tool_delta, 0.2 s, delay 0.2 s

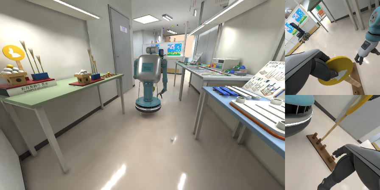R 347 851 2008, 0 100 0, -77 0 64, 96, tips 15 -12 123, 21 105 124, 4 107 125. L 188 644 2033, 2 100 -1, -45 0 -89, 3, tips 15 -38 124, 21 -56 125, 5 -56 125. Base. Camera 1036, -1 37 93, 100 1 0

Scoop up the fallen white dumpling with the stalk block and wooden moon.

R500500500500500500500t500500501i500501500m500500500 L500500500500500500497t502478491i499511496m500508497 B497517477
